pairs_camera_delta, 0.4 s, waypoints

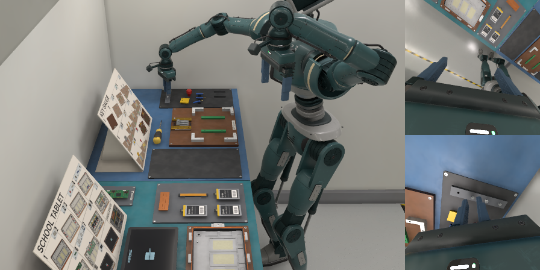R -176 -223 2349, 1 85 53, -49 -46 74, 19. L 204 -135 1322, 0 85 53, -34 -50 80, 110. Base. Camera 1109, 0 -85 -53

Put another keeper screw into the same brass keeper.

R: position x=+1 y=+20 z=+14 rotation rx=+0.1 ry=-0.4 rz=-0.2 | L: position x=+0 y=+0 z=+0 | base forward=+0 left=+0 turn_left=+0.0
